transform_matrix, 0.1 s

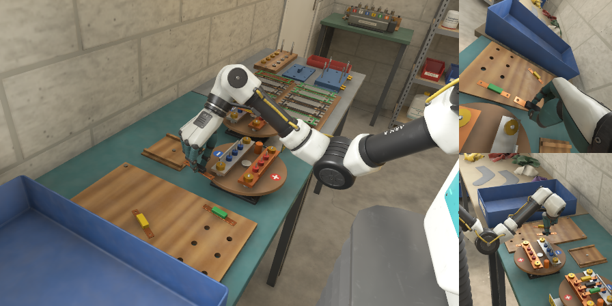R 500 -263 85, 0 0 -100, 41 91 0, 3, tips 15 34 124, 16 59 125, 7 44 63, -10 42 57, -22 41 52. Base. Camera 279 385 598, 18 -81 -56, -95 -30 12
matrix: -0.913 0.408 0.003 0.500 0.408 0.913 -0.001 -0.263 -0.003 0.000 -1.000 0.085; gripper: 0.003; thumb: 0.015 0.034 0.124; index: 0.016 0.059 0.125; middle: 0.007 0.044 0.063; ring: -0.010 0.042 0.057; little: -0.022 0.041 0.052
base: 0.000 0.000 0.000

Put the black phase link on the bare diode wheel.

matrix: -0.939 0.343 0.002 0.470 0.343 0.939 0.000 -0.297 -0.002 0.001 -1.000 0.108; gripper: 0.000; thumb: 0.017 0.044 0.121; index: 0.018 0.049 0.122; middle: 0.007 0.045 0.062; ring: -0.010 0.042 0.056; little: -0.021 0.041 0.051
